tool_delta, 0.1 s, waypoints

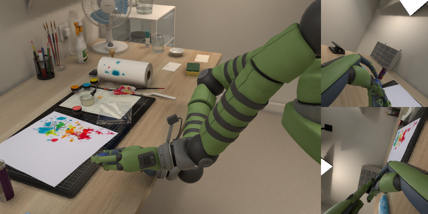R -138 534 636, -67 -33 -67, -72 8 69, 13, tips 16 24 147, 15 67 146, 6 37 68. L -138 518 640, -76 42 50, 62 23 75, 22, tips 21 -14 147, 23 -67 144, 7 -36 66. Camera 646, 0 50 87, 100 -1 0

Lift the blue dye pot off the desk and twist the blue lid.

R501499500501500498487t498511500i502478493m500499498 L499500500490509508509t496508499i497493500m500502505
